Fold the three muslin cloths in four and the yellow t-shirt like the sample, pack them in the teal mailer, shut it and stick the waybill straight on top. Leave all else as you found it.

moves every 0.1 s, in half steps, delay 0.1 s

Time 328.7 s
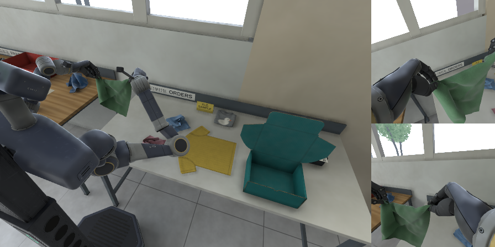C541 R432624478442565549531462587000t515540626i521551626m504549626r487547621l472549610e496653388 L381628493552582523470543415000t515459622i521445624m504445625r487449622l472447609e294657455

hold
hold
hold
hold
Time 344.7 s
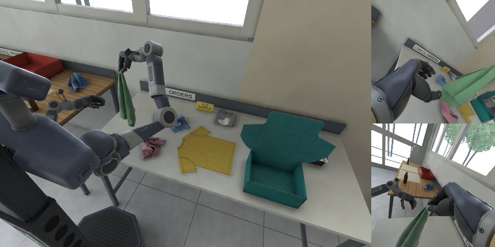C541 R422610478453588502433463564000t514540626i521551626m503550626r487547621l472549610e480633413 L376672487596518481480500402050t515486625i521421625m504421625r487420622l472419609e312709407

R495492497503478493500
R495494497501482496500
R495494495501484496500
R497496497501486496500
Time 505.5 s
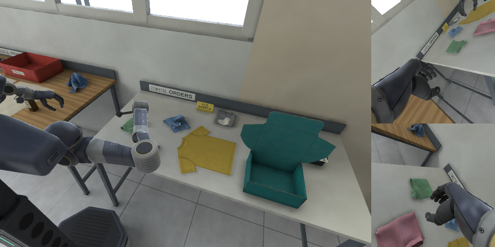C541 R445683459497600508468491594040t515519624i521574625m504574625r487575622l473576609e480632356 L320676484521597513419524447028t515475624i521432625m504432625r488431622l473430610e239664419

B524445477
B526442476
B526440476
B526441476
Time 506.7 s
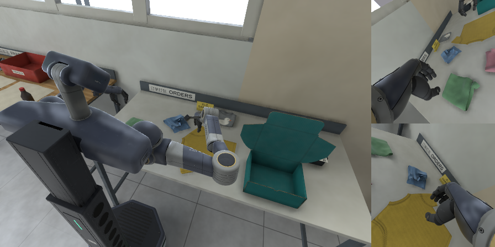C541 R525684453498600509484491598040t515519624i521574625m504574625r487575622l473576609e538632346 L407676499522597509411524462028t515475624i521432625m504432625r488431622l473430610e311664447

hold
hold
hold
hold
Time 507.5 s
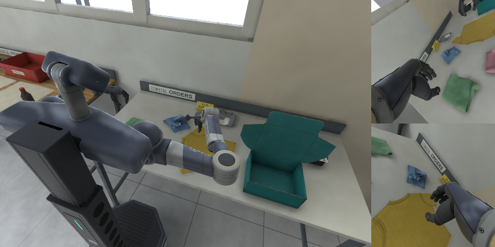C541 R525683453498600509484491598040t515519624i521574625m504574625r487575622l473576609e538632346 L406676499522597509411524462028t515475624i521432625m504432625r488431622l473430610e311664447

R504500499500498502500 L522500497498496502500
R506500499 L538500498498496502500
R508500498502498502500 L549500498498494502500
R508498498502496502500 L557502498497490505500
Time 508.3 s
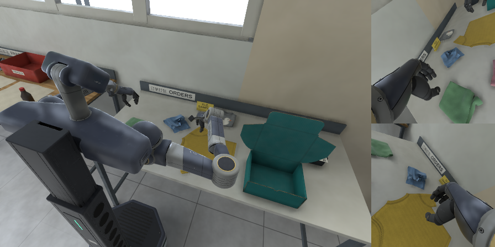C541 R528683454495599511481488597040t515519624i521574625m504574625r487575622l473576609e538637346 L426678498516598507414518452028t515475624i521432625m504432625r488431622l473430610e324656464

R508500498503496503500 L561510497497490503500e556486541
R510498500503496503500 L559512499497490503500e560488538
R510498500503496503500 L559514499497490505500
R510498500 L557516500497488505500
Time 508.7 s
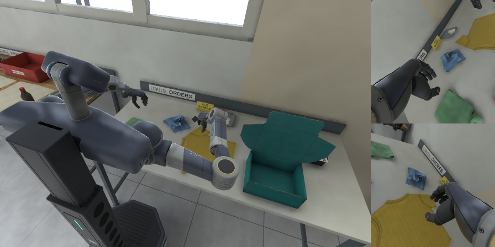C541 R530684454492599512479487597040t515519624i521574625m504574625r487575622l473576609e538640346 L438680498513599506417515446028t515475624i521432625m504432625r488431622l473430610e334653470

R510498498500496502500 L557516498499488504500
R508498498501496504500 L555516498499490504500
R508498500503496503500 L555518500497490505500
R510498500503496503500 L553518501497490505500e565492516
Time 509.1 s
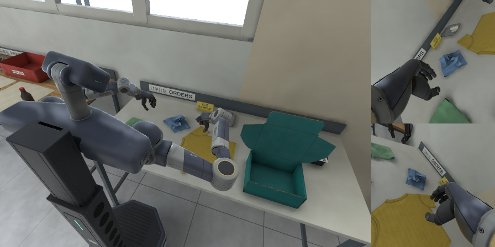C541 R532683454489599513476485596040t515519624i521574625m504574625r487575622l473576609e538643346 L451684498509599505421510439028t515475624i521432625m504432625r488431622l473430610e348652477

R508498500503496503500 L553520501499490504500e562492513
R508500500 L551520501498490502500e561496509
R508500498500496502500 L551520499497490503500
R508498498503496503500 L549522500497490505500
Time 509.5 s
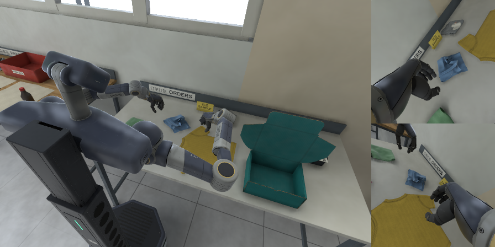C541 R535684454486598514474483595040t515519624i521574625m504574625r487575622l473576609e539646347 L465689499505600503427506432028t515475624i521432625m504432625r488431622l473430610e366651480

R508498500503496503500 L549524501497490505500
R510498500503496503500 L549524501499490504500
R508498500503496503500 L547522500499490504500
R508498500501498504500 L548524502498492502500e559498491
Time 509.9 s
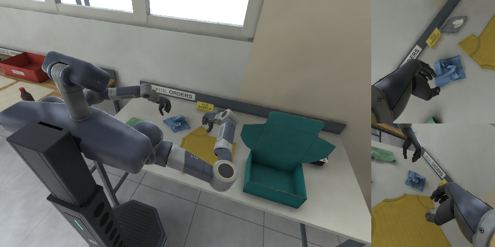C541 R537684455483597516471480594040t515519624i521574625m504574625r487575622l473576609e539648349 L476694499501600501432501427028t515475624i521432625m504432625r488431622l473430610e380651479

R508498500501496504500 L549526501
R508498498 L552530503
R510498500502496502500 L554536503
R508498500503496503500 L548540502
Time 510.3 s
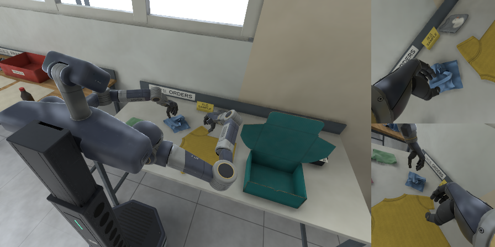C541 R539684455480597516470479593040t515519624i521574625m504574625r487575622l473576609e539649350 L486700499500600500434500425028t515475624i521432625m504432625r488431622l473430610e389652477

R508498500503496503500 L537544502
R508498498503496503500 L525546501
R508498498 L512548499e520516487
R506498501500498502500 L504548499
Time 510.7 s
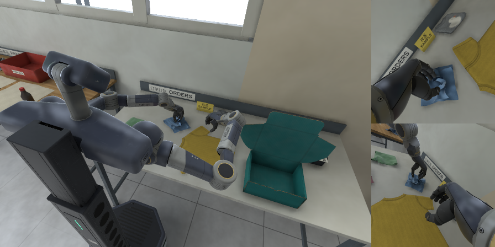C541 R542684455477596517467476591040t515519624i521574625m504574625r487575622l473576609e539652352 L496711500500600500434499425028t515475624i521432625m504432625r488431622l473430610e399657472

R506498501500496502500e505494513 L498542500
R504498499502498502500 L498534498
R502498500 L498524498
R500498498 L498512498
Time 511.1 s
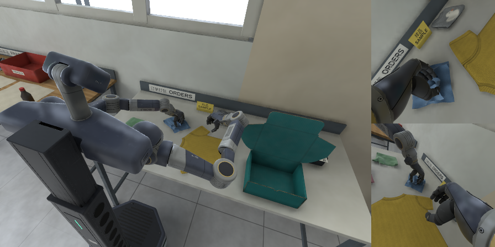C541 R544684455475595518466474591040t515519624i521574625m504574625r487575622l473576609e539651353 L496720500500600500434500425028t515475624i521432625m504432625r488431622l473430610e400660470

hold
R498498498500498500500
hold
R498498498500500500500
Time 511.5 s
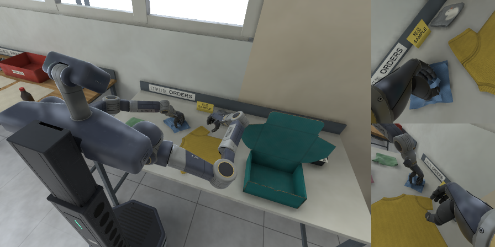C541 R544684455475595518466474590040t515519624i521574625m504574625r487575622l473576609e539651353 L496721500500600500434500425028t515475624i521432625m504432625r488431622l473430610e400661470

R496498499
hold
hold
R498498498 L496496499
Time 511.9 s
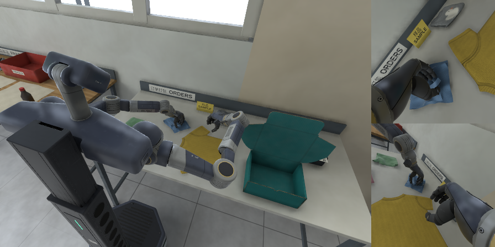C541 R544684455475595518466474590040t515519624i521574625m504574625r487575622l473576609e539651353 L496721500500600500434500425028t515475624i521432625m504432625r488431622l473430610e400661470

hold
hold
hold
L498502498t500499500i500501500m500501500r500502500l500502500
Lt500495500i500505500m500505500r500505500l500505500
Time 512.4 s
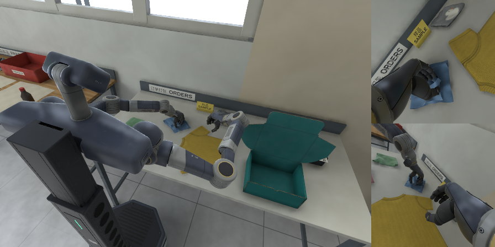C541 R544684455475595518466474590040t515519624i521574625m504574625r487575622l473576609e539651353 L496721501500600500434500425027t515475624i521432625m504432625r488432622l473430610e400661470

L498504498r500505500
Li500505500m500505500r500505500l500505500
Lt500497500i500503500m500503500
Lm500501500r500505500l500505500
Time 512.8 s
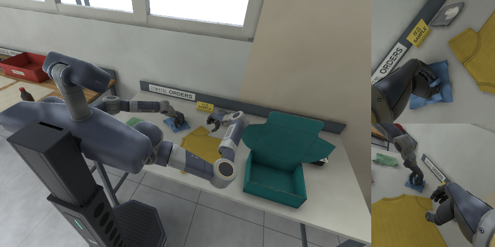C541 R544684455475595518466474590040t515519624i521574625m504574625r487575622l473576609e539651353 L496722500500600500434500425017t515470624i521437625m504438625r488438622l472436610e400661470

Lt500493498i500504499m500502499r500505500l500505500
Lt500492498i500504499m500502499r500505500
Li500504499
Ll500501500
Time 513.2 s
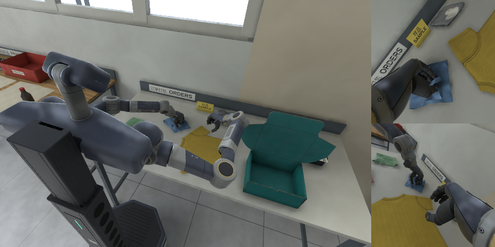C541 R544684455475595518466474590040t515519624i521574625m504574625r487575622l473576609e539651353 L496722501500600500434500425007t516462622i521442624m504440624r488443622l472441610e400661470

Lm500501500r500501500l500501500
hold
Lm500502500r500501500l500501500
L498500498t500498500i500501500l500501500
Lr500501500
Li500502500m500501500l500501500
Lt500498500m500501500r500501500l500502500
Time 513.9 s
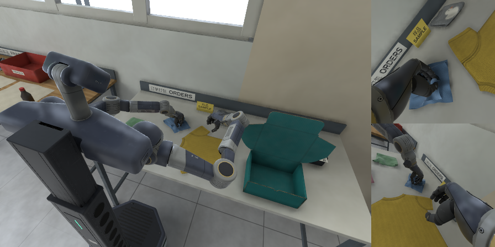C541 R544684455475595518466474590040t515519624i521574625m504574625r487575622l473576609e539651353 L496722500500600500434500425002t516460622i521443624m504442624r488445622l472442610e400661470

Li500502500m500502500r500502500
hold
Lt500498500i500502500m500502500r500502500l500502500
Lt500497499
Li500503499m500502500r500502500
Ll501501500
L498496498
R496498499498502502500 L496490499
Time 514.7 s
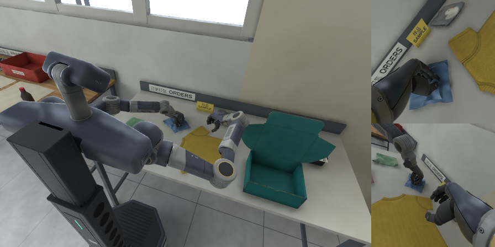C541 R544684455475595518466474590040t515519624i521574625m504574625r487575622l473576609e539651353 L496722500500600500434500425000t515460623i521445625m504444625r488448622l473446610e400661470

R492496502499502504500 L496482499
R488496503497504507500 L496472501
R486496503496506509500 L496464501
R484496503496506511500 L494456501e497478507
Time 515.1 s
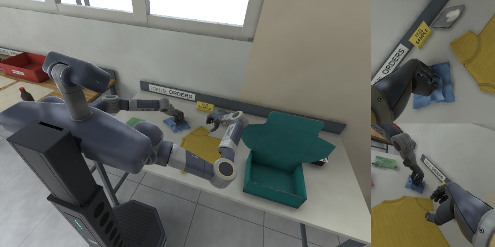C541 R542683456471594516470475592040t515519624i521574625m504574625r487575622l473576609e540651353 L496717501500600500434500425000t515460623i521445625m504444625r488449622l473446610e399659471

R483494506497506513500 L494450501e500472508
R481494506495508513500 L493448504
R481494506495508513500 L492450502
R481494508495506513500 L492450502
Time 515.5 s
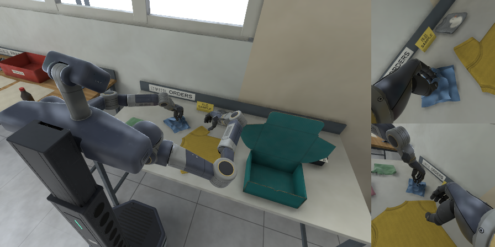C541 R539682457463592515477475594040t515519624i521574625m504574625r487575622l473576609e540651354 L495707501500600500434500425000t515460623i521445625m504444625r488449622l473446610e398655473

R479496509495506515500 L490450502
R481496506495508515500 L488450503500500498500
R481494506497508513500 L488450503501498496500e488476509
R479494507497508513500 L488450501501500494500
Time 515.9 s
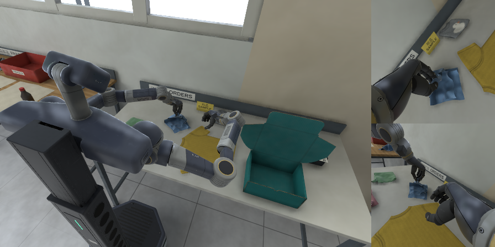C541 R535681459454587514485476596040t515519624i521574625m504574625r487575622l473576609e540652355 L493697502501600500434501425000t515460623i521445625m504444625r488449622l473446610e396651474

R479496507495508513500 L484452501500500492500
R479496509495506513500 L482452504500500492500
R479494509495506513500e501498506 L482452504502498491500
R479494509495508513500e501498504 L482452504502498491500
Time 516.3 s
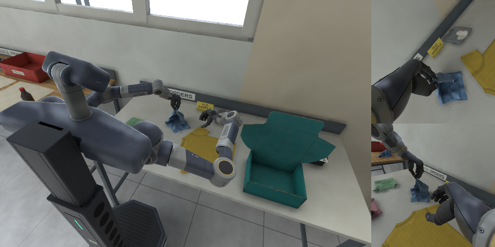C541 R530680462444582513493479598040t515519624i521574625m504574625r487575622l473576609e540653356 L490685503508600501435506425000t515460623i521445624m504444625r488449622l473446610e390646477

R479494509497508513500e501500504 L480452504501500494500
R479496509497506513500 L479452505501500494500
R479496509495508513500 L479452505502500491500
R479496509495508513500 L477452505502500491500e471486506
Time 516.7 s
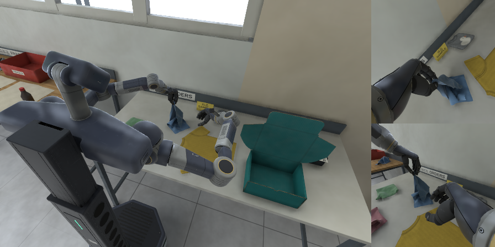C541 R526680464437576514501482598040t515519624i521574625m504574625r487575622l473576609e540653356 L487674505514599503435511424000t515460623i521445624m504444625r488449622l473446610e384644479

R479496507495508513500 L477454505500500492500e473480506
R477496509497508515500 L477452505500500492500e479486505
R477496509497506515500 L477454505500500492500e476494503
R479496509499506515500 L477454505502500491500e476492503
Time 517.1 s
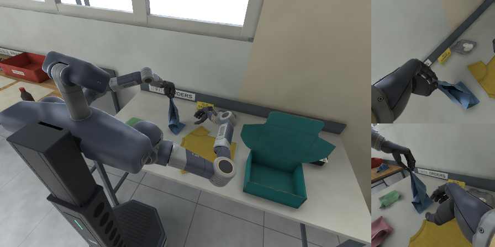C541 R522679466430570516507485599040t515519624i521574625m504574625r487575622l473576609e540653356 L483666506519598503436515424000t515459623i521445624m504445625r488449622l473446610e380641480

R479494509501508512500 L475454506503498493500e478488503
R477496507501508514500 L475454506501498494500e478488503
R477494509501508514500 L477454505500500492500e478486501
R477496509501508514500 L477454505500502492500e478492501
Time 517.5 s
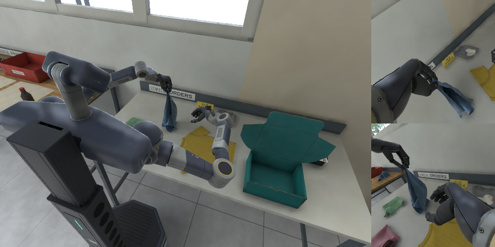C541 R517678468424562519514487598040t515519624i521574625m504574625r487575622l473576609e539656356 L478656508525597504438519424000t515459623i521445624m504445625r488449622l473446610e374638481

R477496509501508514500 L477454505501502494500e480492500
R478496511501508514500 L475456506501500494500
R476496511501508514500 L475456506501500494500
R475498509501508514500 L474456504501502494500
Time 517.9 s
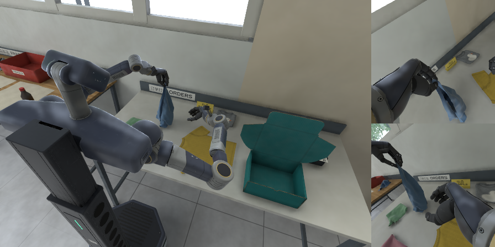C541 R512677471419553525522488597040t515519624i521574625m504574625r487575622l473576609e538659356 L473645509530595505438523425000t515459623i521445624m504445625r488449622l473446610e369635481

R475496509501508514500 L474454504501502494500
R476496511501508514500 L473456506501502494500
R476496511501508514500 L472456504498502492500
R476498511501508514500 L473456506498500492500e481488498
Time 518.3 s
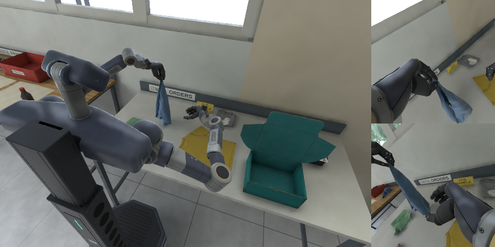C541 R508676474415544530528490595040t515519624i521574625m504574625r487575622l473576609e537662356 L468636510534594504438526426000t515459623i521445624m504445625r488449622l473446610e366634481

R474498512501508514500e501506506 L472456504501500494500e481484498
R474496512501508514500e501504506 L470456504501502494500e483488498
R476494513501508514500e497512507 L470456504501502494500
R474496514501508514500 L470458504501502494500
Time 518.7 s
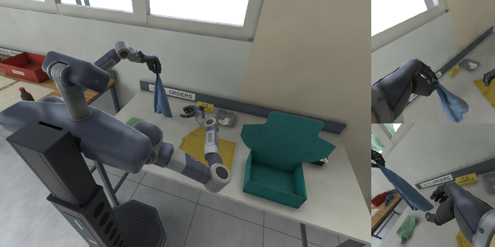C541 R503675477413535535535493593040t515519624i521574625m504574625r487575622l473576609e537664356 L463627512539592504439529426000t515459623i521445624m504445625r488449622l473446610e361631480

R474498514501508514500 L470458503501502494500
R474498514501508514500 L468458505499500494500
R474496512501508514500 L470458504499500494500
R476496511501508512500 L472462504501502494500
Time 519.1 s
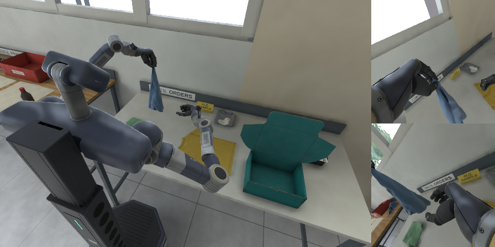C541 R498675481412525541541497591040t515519624i521574625m504574625r487575622l473576609e535668358 L457618513543590503440532427000t515459623i521445624m504445625r488449622l473446610e358629480

R480498511500506510500 L476468501501502494500
R485498507500506508500 L482476502
R489498505499504506500 L486482501500500498500
hold
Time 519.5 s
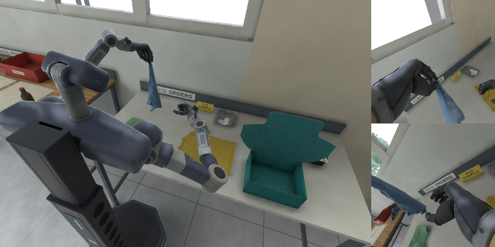C541 R494674483413518545546500589040t515519624i521574625m504574625r487575622l473576609e535669359 L453612514546589503440534427000t515459623i521445624m504445625r488449622l473446610e356628479

hold
R498498498
hold
hold
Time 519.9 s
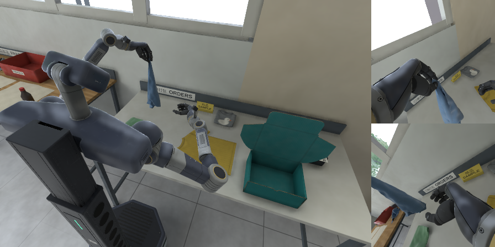C541 R493674484412518545546500589040t515519624i521574625m504574625r487575622l473576609e535669360 L452611514547588503441534427000t515459623i521445624m504445625r488449622l473446610e356628479

hold
hold
hold
hold
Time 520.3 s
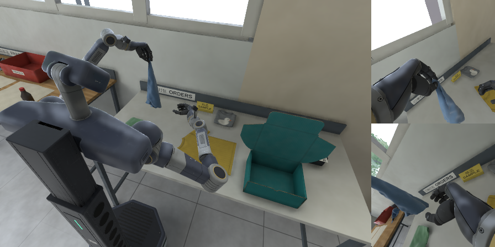C541 R493674484412518545546500589040t515519624i521574625m504574625r487575622l473576609e535669360 L452611514547588503441534427000t515459623i521445624m504445625r488449622l473446610e356628479

hold
hold
hold
hold
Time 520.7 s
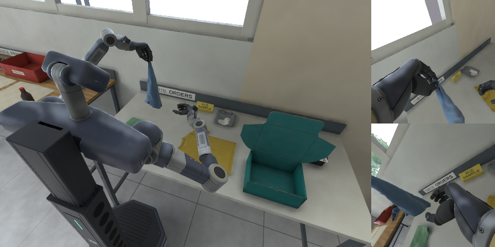C541 R493674484412518545546500589040t515519624i521574625m504574625r487575622l473576609e535669360 L452611514547588503441534427000t515459623i521445624m504445625r488449622l473446610e356628479

hold
hold
hold
hold
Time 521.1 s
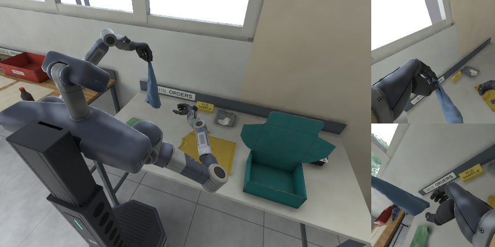C541 R493674484412518545546500589040t515519624i521574625m504574625r487575622l473576609e535669360 L452611514547588503441534427000t515459623i521445624m504445625r488449622l473446610e356628479

hold
hold
hold
hold
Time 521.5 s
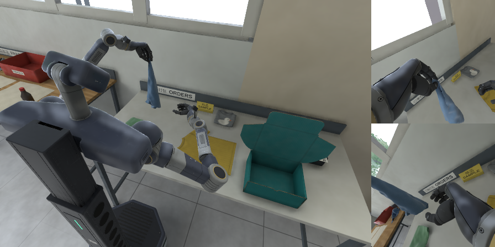C541 R493674484412518545546500589040t515519624i521574625m504574625r487575622l473576609e535669360 L452611514547588503441534427000t515459623i521445624m504445625r488449622l473446610e356628479

hold
hold
hold
hold
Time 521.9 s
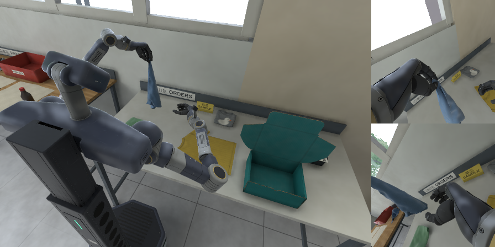C541 R493674484412518545546500589040t515519624i521574625m504574625r487575622l473576609e535669360 L452611514547588503441534427000t515459623i521445624m504445625r488449622l473446610e356628479

hold
hold
hold
hold
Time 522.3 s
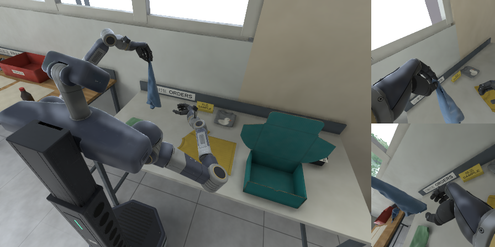C541 R493674484412518545546500589040t515519624i521574625m504574625r487575622l473576609e535669360 L452611514547588503441534427000t515459623i521445624m504445625r488449622l473446610e356628479

hold
hold
hold
hold
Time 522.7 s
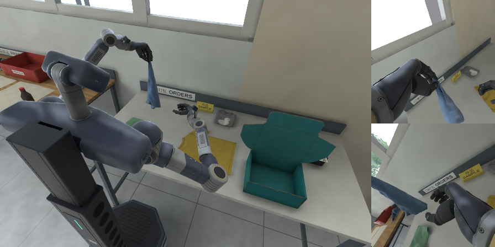C541 R493674484412518545546500589040t515519624i521574625m504574625r487575622l473576609e535669360 L452611514547588503441534427000t515459623i521445624m504445625r488449622l473446610e356628479

hold
hold
hold
hold
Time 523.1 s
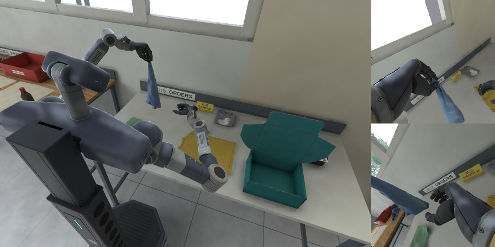C541 R493674484412518545546500589040t515519624i521574625m504574625r487575622l473576609e535669360 L452611514547588503441534427000t515459623i521445624m504445625r488449622l473446610e356628479

hold
hold
Le524524507
Le545546511
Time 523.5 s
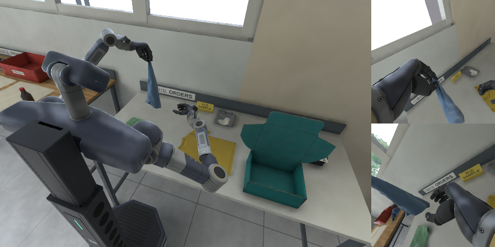C541 R493674484412518545546500589040t515519624i521574625m504574625r487575622l473576609e535669360 L452611514547588503441534427000t515459623i521445624m504445625r488449622l473446610e356628479

Le553548509
L500500498e550540505
L499484496e548522502
L498416498e551446497
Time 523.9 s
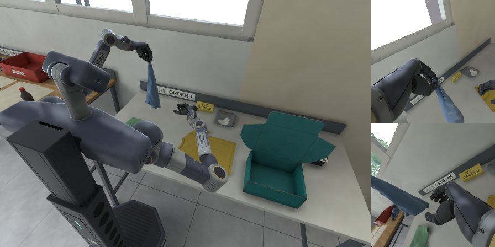C541 R493674484412518545546500589040t515519624i521574625m504574625r487575622l473576609e535669360 L452611514547588503441534427000t515459623i521445624m504445625r488449622l473446610e366637481

L498360498e544384486
L499456494
L499594494502500500500
L495554503
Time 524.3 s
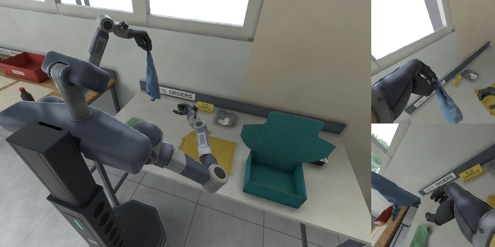C541 R494674483412517545546500589040t515519624i521574625m504574625r487575622l473576609e535669360 L453604513546588503440534427000t515459623i521445624m504445625r488449622l473446610e372634481

L493412506
L499436494e511442494
L501578487e475572508
L497574497
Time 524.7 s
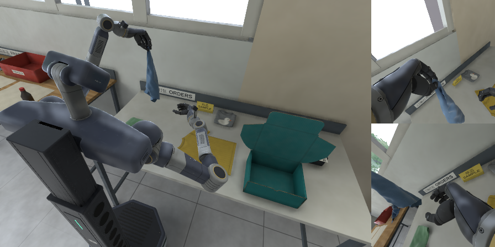C541 R493674483412517545546500589040t515519624i521574625m504574625r487575622l473576609e535669360 L452598514547588504440534427000t515459623i521445624m504445625r488449622l473446610e373625480

L495434505
L496418499
L500548490
L499626496e468610511
